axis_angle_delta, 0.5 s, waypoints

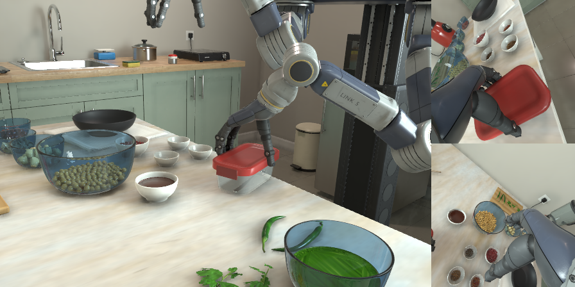R 537 -136 340, 0 0 -100, 100 0 0, 96, tips 15 -12 123, 21 106 124, 4 106 125, -13 107 122, -28 104 102. L 475 38 62, 2 4 -100, -30 95 3, 94, tips 15 11 123, 21 -98 125, 4 -98 125, -13 -98 121, -28 -93 108. Camera 1045 629 350, -60 -74 -30, -78 62 3

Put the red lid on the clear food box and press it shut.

right position: 0.1 0.0 0.0; rotation: 0.51 -0.07 0.86 0.1
left position: 0.0 0.1 0.1; rotation: 0.11 0.99 -0.01 0.6; gripper: 9.6; thumb: -0.1 0.6 -0.3; index: 0.0 -0.5 0.0; middle: 0.0 -0.5 0.0; ring: 0.0 -0.5 0.0; little: 0.0 -0.4 -0.2
